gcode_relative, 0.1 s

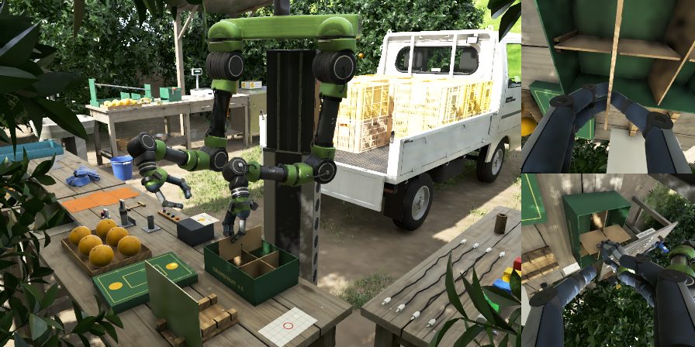R 476 -187 1095, -30 72 -63, -85 10 51, 30, tips 0 -24 146, 12 23 147, -12 23 147. L 443 -20 968, 18 -20 -96, 45 89 -10, 0, tips 0 9 145, 12 -5 146, -12 -5 146. Base. Camera 1523 578 1590, -87 -39 -30, -41 91 -1

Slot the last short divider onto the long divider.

T1 G91 G1 X0.0 Y0.0 Z0.0 A0.0 B0.0 C0.0 S30.2
T2 G91 G1 X-0.9 Y0.6 Z-11.2 A0.0 B0.0 C0.0 S0.6
